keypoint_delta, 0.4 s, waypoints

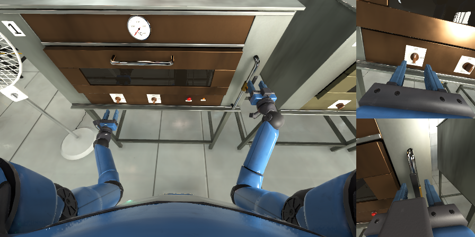R 384 489 529, 2 6 100, 100 0 -2, 47. L -417 724 529, 2 0 100, 100 0 -2, 47. Camera 1734, 0 83 55, 100 0 0

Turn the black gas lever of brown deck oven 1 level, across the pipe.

R500504522501487500501487500 L500500500
